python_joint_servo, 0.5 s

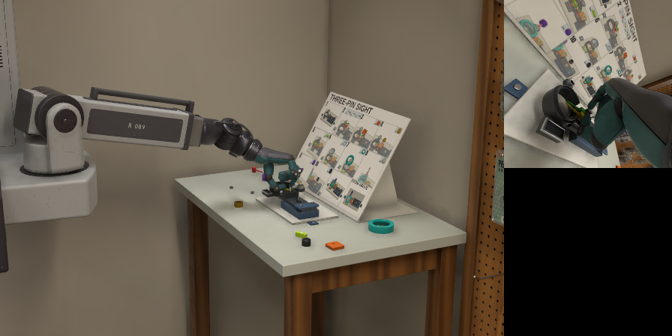R joints -16 77 20 -52 -38 43, 677 77 55, 26 -35 -90, 96 0 28, 0, tips 18 34 104, 18 62 105, 7 36 85, -9 31 77, -18 32 69. Torso joints 704. Base. Camera -84 -1946 733, 30 91 -28, 95 -31 0
arm.servo_j([-0.276, 1.337, 0.020, -0.908, -0.663, 0.753])
arm.gripper.move(0.000)
arm.move_thumb(0.018, 0.034, 0.104)
arm.move_index(0.018, 0.062, 0.105)
arm.move_middle(0.007, 0.036, 0.085)
arm.move_ring(-0.009, 0.031, 0.077)
arm.move_little(-0.018, 0.032, 0.069)
torso.move(0.704)
base.move(0.000, 0.000, 0.000)

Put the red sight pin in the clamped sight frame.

arm.servo_j([-0.278, 1.378, 0.017, -0.790, -0.646, 0.675])
arm.gripper.move(0.003)
arm.move_thumb(0.018, 0.032, 0.104)
arm.move_index(0.018, 0.064, 0.105)
arm.move_middle(0.007, 0.036, 0.086)
arm.move_ring(-0.009, 0.031, 0.078)
arm.move_little(-0.018, 0.033, 0.071)
